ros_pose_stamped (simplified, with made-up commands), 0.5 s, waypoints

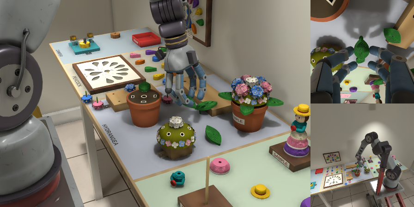R 732 227 97, 15 -19 -97, 93 37 7, 29, tips 18 -23 146, 18 22 146, -18 20 145, -18 -19 145. Base. Camera 304 -577 585, 33 81 -48, 92 -39 -4
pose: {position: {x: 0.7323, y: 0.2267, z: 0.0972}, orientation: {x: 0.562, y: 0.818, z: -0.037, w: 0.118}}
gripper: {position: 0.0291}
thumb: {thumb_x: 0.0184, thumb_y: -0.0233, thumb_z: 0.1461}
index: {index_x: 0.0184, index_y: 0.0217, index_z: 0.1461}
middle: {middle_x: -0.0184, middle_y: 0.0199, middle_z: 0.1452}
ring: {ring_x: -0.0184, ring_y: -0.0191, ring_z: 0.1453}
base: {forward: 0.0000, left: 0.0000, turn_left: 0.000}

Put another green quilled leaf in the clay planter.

pose: {position: {x: 0.6975, y: 0.2825, z: 0.1391}, orientation: {x: 0.246, y: 0.938, z: -0.047, w: 0.239}}
gripper: {position: 0.0137}
thumb: {thumb_x: 0.0184, thumb_y: -0.0206, thumb_z: 0.1454}
index: {index_x: 0.0184, index_y: 0.0183, index_z: 0.1449}
middle: {middle_x: -0.0184, middle_y: 0.0196, middle_z: 0.1451}
ring: {ring_x: -0.0184, ring_y: -0.0187, ring_z: 0.1452}
base: {forward: 0.0004, left: 0.0000, turn_left: 0.000}
